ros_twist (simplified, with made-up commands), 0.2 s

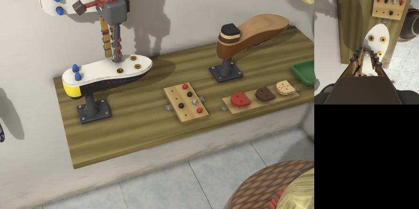R 674 143 193, 1 0 -100, -100 -4 -1, 22. Camera -60 391 787, 61 -32 -72, -45 -89 1

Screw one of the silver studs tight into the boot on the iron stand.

twist: {linear: {x: -0.001, y: 0.001, z: 0.004}, angular: {x: 0.00, y: 0.00, z: 2.08}}
gripper: {position: 0.022}
